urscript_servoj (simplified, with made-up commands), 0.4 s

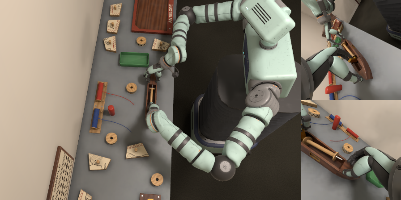R joints 78 26 -57 103 67 -108 119, 541 55 47, 0 21 -98, 100 0 0, 24, tips 13 21 105, 18 58 105, 4 58 104. L joints 63 77 -45 102 127 -72 -40, 537 249 64, 20 5 -98, -2 100 4, 62, tips 13 -2 104, 18 -77 105, 3 -77 105. Torso joints 142. Base. Camera 550 690 1213, 0 -41 -91, -100 -7 4
right: servoj([1.3624, 0.4535, -0.9969, 1.7921, 1.1722, -1.8832, 2.0734])
right: rq_move(179)
right: set_thumb([0.013, 0.021, 0.105])
right: set_index([0.018, 0.058, 0.105])
right: set_middle([0.004, 0.058, 0.104])
left: servoj([1.0956, 1.3419, -0.7797, 1.7864, 2.2252, -1.2646, -0.6983])
left: rq_move(58)
left: set_thumb([0.013, -0.002, 0.104])
left: set_index([0.018, -0.077, 0.105])
left: set_middle([0.003, -0.077, 0.105])
set_torso([0.142])
set_base([0.000, 0.000, 0.0000])

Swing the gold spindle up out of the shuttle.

right: servoj([1.3600, 0.4528, -0.9978, 1.7890, 1.1727, -1.8795, 2.0719])
right: set_thumb([0.013, 0.021, 0.104])
right: set_middle([0.003, 0.058, 0.106])
left: servoj([1.0569, 1.3667, -0.7591, 1.7560, 2.2615, -1.2730, -0.7649])
left: rq_move(59)
left: set_index([0.018, -0.076, 0.105])
left: set_middle([0.004, -0.077, 0.105])
set_base([0.000, 0.000, 0.0005])
